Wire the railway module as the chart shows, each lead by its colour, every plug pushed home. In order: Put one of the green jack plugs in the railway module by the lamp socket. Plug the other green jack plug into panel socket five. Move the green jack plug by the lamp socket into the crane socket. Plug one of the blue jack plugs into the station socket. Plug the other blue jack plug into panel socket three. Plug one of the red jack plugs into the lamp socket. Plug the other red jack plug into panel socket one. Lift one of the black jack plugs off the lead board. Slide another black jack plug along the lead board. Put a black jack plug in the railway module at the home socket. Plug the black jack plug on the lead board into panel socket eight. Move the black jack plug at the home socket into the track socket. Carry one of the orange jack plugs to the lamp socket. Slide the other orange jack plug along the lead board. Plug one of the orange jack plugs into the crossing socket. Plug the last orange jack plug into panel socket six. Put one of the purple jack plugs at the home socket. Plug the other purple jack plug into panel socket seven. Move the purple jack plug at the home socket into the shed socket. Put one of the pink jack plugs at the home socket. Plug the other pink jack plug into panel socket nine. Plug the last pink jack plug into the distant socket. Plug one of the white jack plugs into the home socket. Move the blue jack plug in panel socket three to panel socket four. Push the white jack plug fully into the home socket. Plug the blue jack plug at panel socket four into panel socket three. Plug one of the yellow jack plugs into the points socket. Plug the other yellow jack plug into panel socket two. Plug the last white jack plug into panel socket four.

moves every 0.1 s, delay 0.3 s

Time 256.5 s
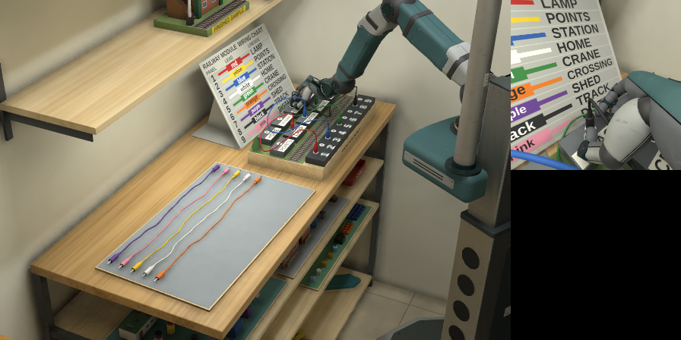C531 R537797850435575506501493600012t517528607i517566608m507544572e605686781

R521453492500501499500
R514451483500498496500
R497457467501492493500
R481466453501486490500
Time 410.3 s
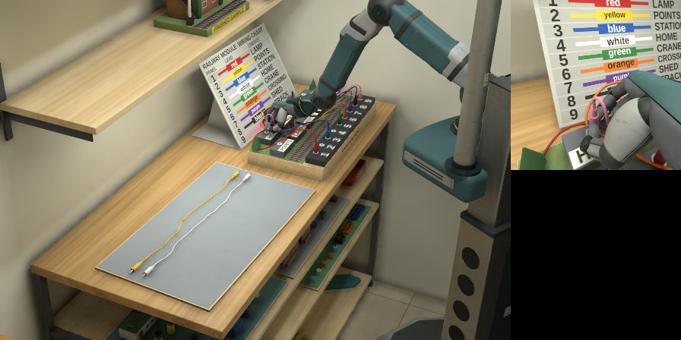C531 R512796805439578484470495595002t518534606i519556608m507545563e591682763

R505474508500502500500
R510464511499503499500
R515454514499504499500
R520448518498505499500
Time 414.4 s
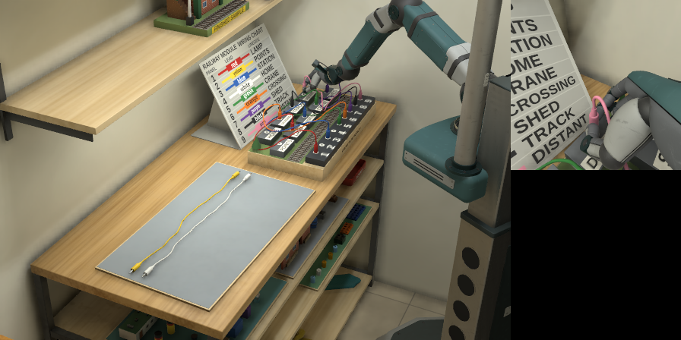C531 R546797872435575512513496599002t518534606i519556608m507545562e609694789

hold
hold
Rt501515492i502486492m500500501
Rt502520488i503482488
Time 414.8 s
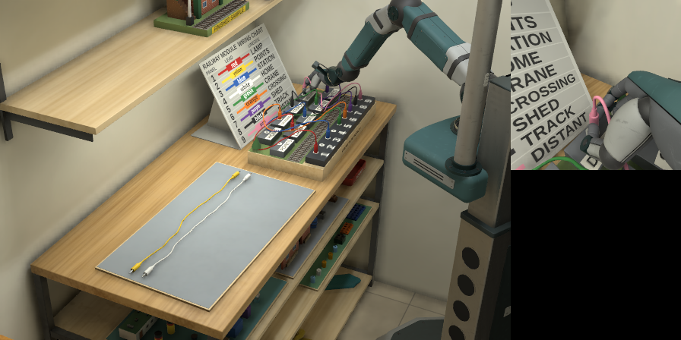C531 R546797872435575512513495599002t518534606i519556608m507545562e609694789

R500503500i503481487
R500505500t503521488
R500507500m500500499
R500508499
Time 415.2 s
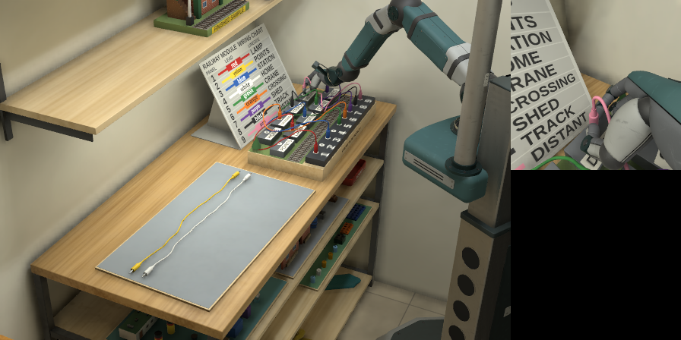C531 R546797872435575512513495599002t517534606i520556608m507545563e609695789

R499508498
R499508497500500500500
R498508498
R498509499
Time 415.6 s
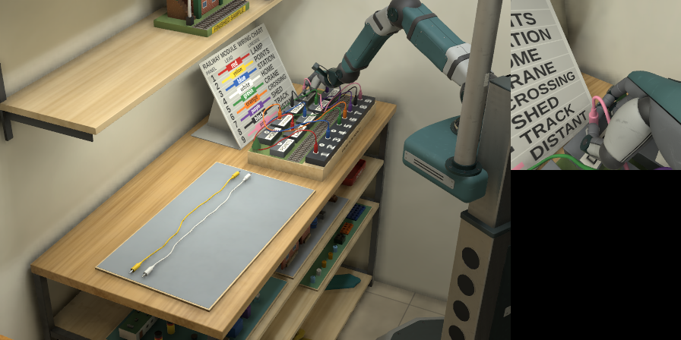C531 R546799872435575512513495599001t518535607i519557609m507545562e609696789

R499509500
R499509501
R500509500
R501509500
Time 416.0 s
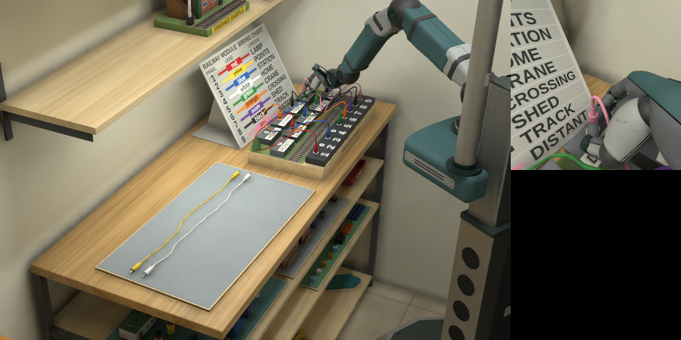C531 R546799872435575513513495599001t518535607i519557608m507545562e609696789

R501510499
R501510497
R500508497
R499508497
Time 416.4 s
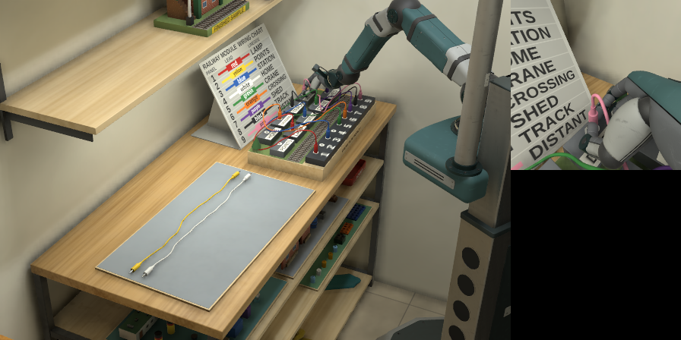C531 R546800872435575513513495599001t519535607i519557608m507545562e609697790

hold
R499508499
R500506499
R500504500
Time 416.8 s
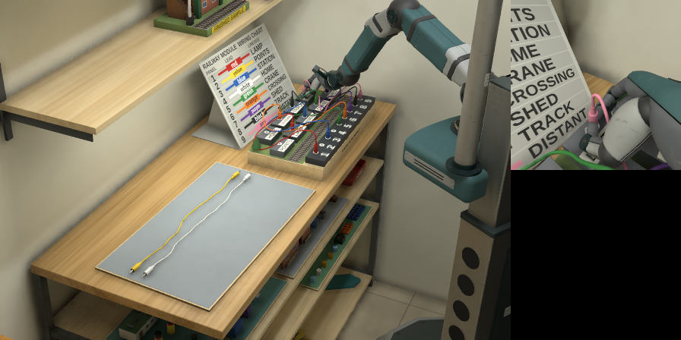C531 R546800872435575513513495599001t519535607i519557608m507545562e609697790

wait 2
R500503499t501518489i503483488m500500501
R500502499t499509494i501492494m500499505
R500501499t498498498i499504498m500498510
R501499499t499494500i499508499m500500508
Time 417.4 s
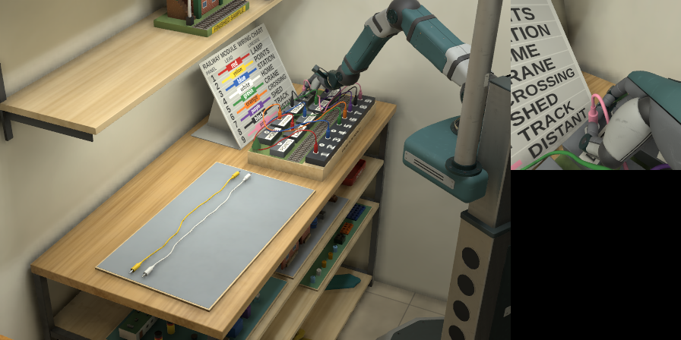C531 R546800872435575513513495599001t519535607i519557609m507545563e609697790

R505494499t499493501i499509500m500500503
R509487499500501500500i499506501m500500502
R513482498500502500500t500498500i500501500m500500503
R516478498500502500500i500499500
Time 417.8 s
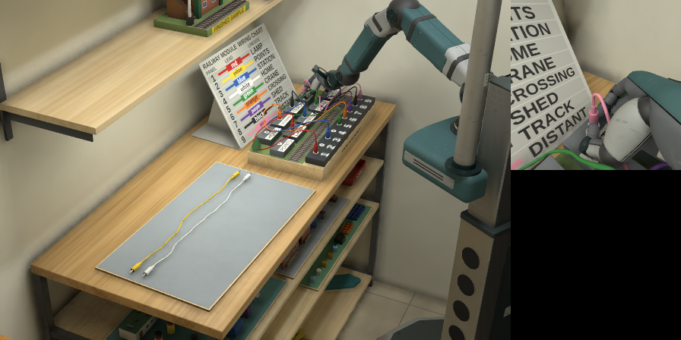C531 R547799872435575512513495599009t518530606i518564607m507544571e609696789

R520470498500503500500t500501500
R523461496500503500500
R521454490500501499500
R514452483500499497500
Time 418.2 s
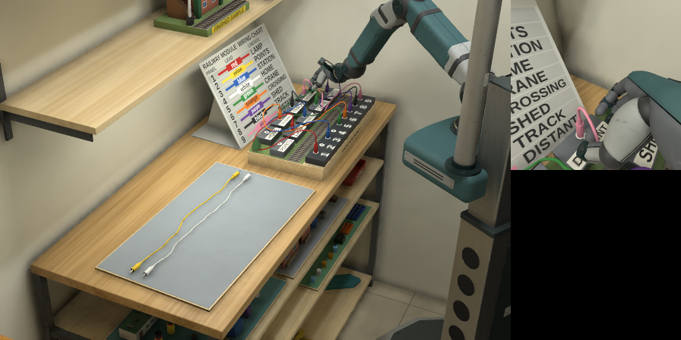C531 R553790871435575514516495599011t518528606i518565608m507544574e613686787

R497453470500494495500
R481455455501488493500t502501496
R468466445501484491500t506500496
R464486443500482489500t502499499
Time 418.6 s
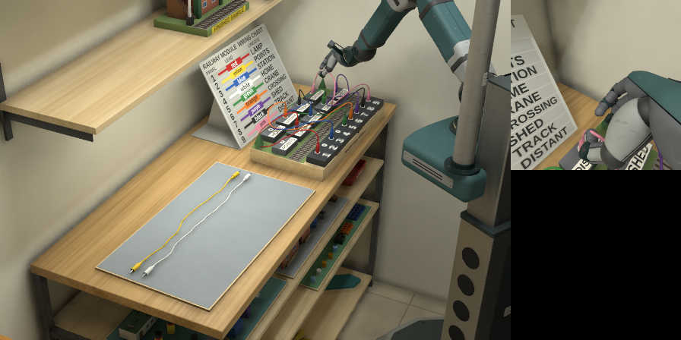C531 R559774865438578513515495599010t512530609i518565608m507544574e619671778

R463497444501481489500t500499501
R463499441502481490500
R462499440502480490500
R461499440502480490500
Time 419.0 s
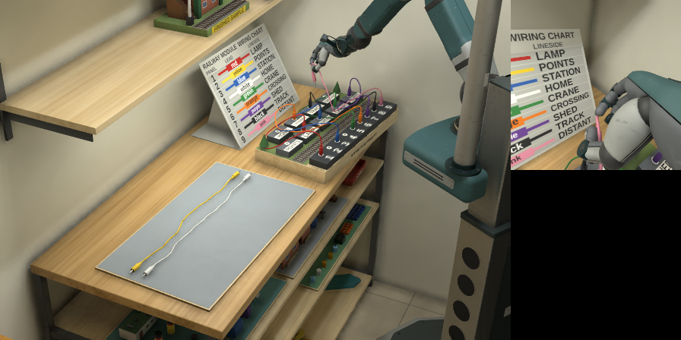C531 R546765843448585501490492599011t518529606i518565608m507544574e618661765

R462500441502479490500
R463500440503479491500
R463502440503479491500
R462506441503479491500
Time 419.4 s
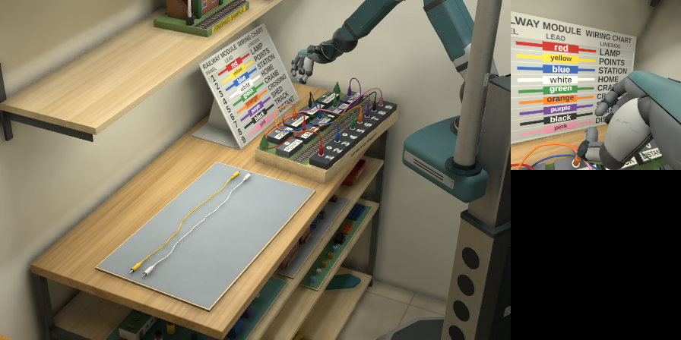C531 R532765819462592492461492592011t517529606i518565608m507544574e614658756

R463512442503479492500
R464517442504479492500
R465524443504479493500
R467530446504480493500
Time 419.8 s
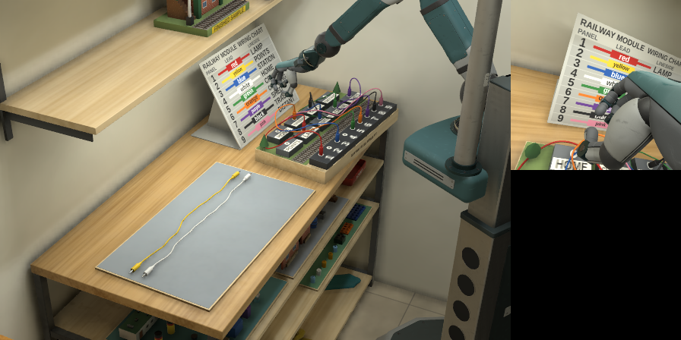C531 R519767796477596487435495576011t517529606i518565608m507544574e607659749

R471536452503483494500
R475540458503486496500
R482541468502490498500
R487542477501493499500
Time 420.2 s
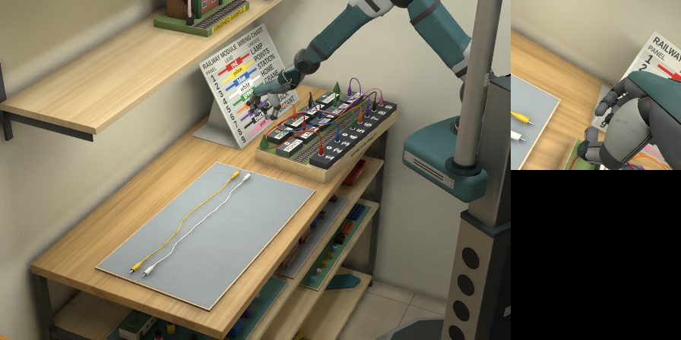C531 R506779775491599488416499555011t517529606i518565608m507544574e596666745

R492543484500496500500
R494541489
R497527493500499501500
R499510497
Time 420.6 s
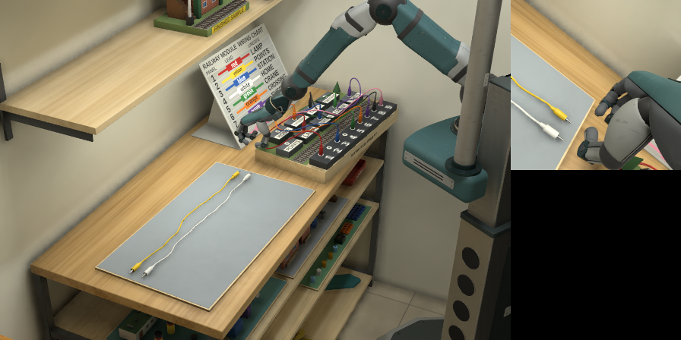C531 R500796765495599489411500545011t517529606i518565608m507544574e585678744

hold
hold
R499509492500499500500
R498518485500497500500
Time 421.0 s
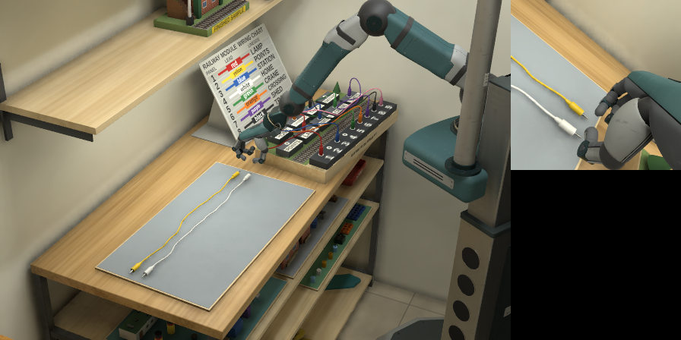C531 R500803763494599489410500544011t517529606i518565608m507544574e582682744

R498521486
R498519491500498500500
R500515495
R502511497
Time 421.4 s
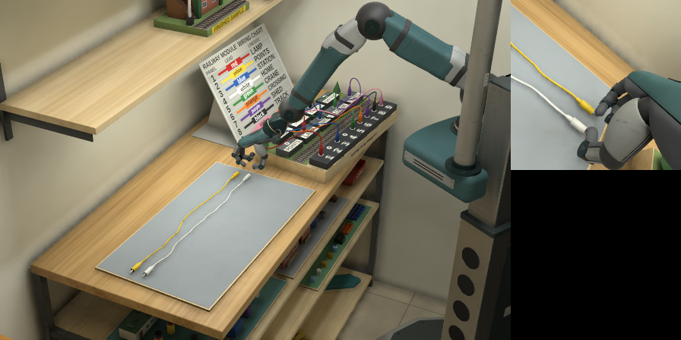C531 R499809759495599489409500542011t517529606i518565608m507544574e579686742

R505509497
R506507497
R504504498
hold
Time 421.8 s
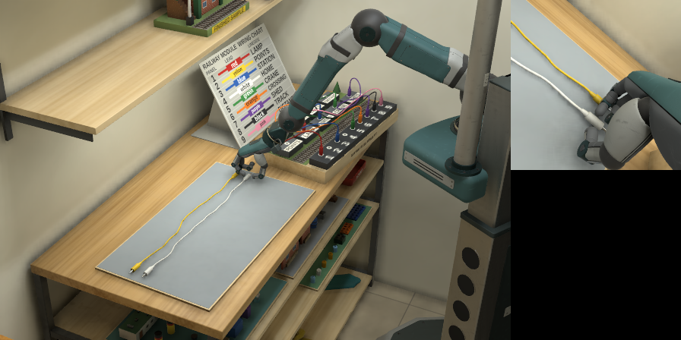C531 R500815757495599489409500541011t517529606i518565608m507544574e577689742

hold
hold
R500488500
R501475500
R505466500
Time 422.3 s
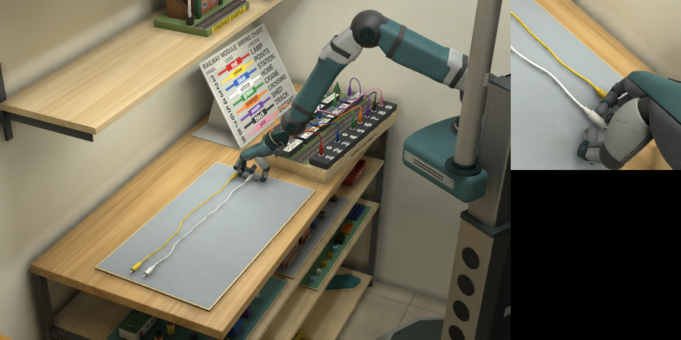C531 R501816757495599489409500541011t517529606i518565608m507544574e577690742

R510463501
R518457501500501500500
R525452501
R529450502500502499500
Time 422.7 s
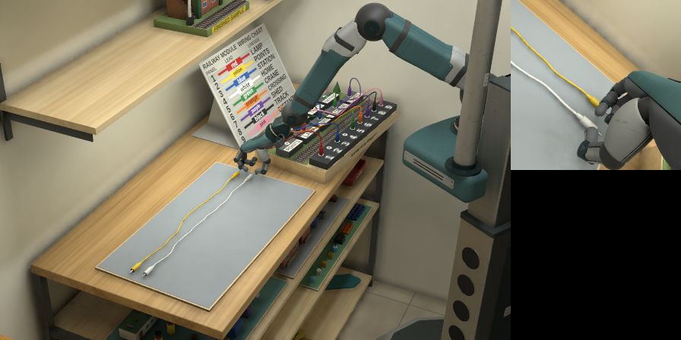C531 R502805757494599489409499541011t517529606i518565608m507544574e583680741

R530451504500502499500
R534455510501503500500
R538460518502504501500
R543469529503506502500
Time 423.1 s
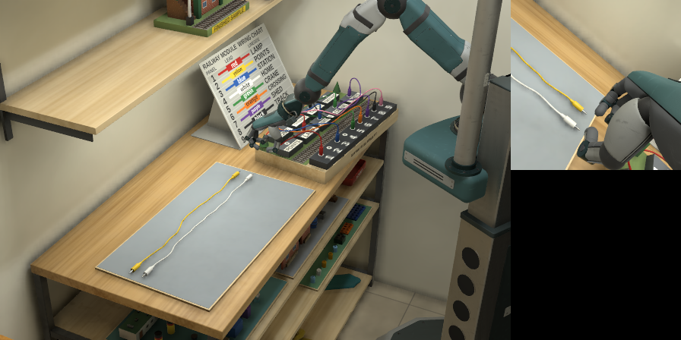C531 R514783758494599490410499543011t517529606i518565608m507544574e597663738

R545479538504508503500
R546486543505509503500
R545489546506509503500
R546490547506510502500
